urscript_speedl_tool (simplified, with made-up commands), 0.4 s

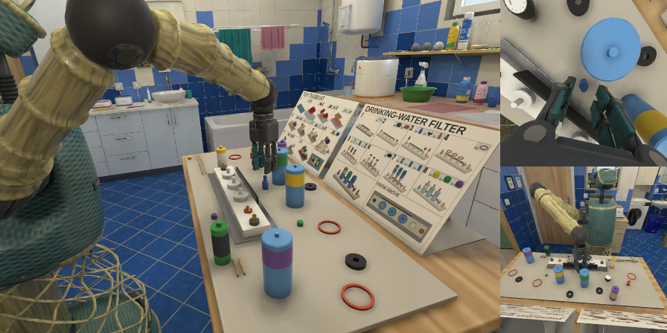R 31 332 838, -1 100 0, 71 1 -70, 38. Base. Camera 431, -2 37 93, 100 5 0

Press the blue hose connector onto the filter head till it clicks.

speedl(in_tool([0.000, -0.001, 0.007, -0.02, 0.00, 0.00]), a=5)
rq_move(168)
set_base([0.000, 0.000, 0.002])
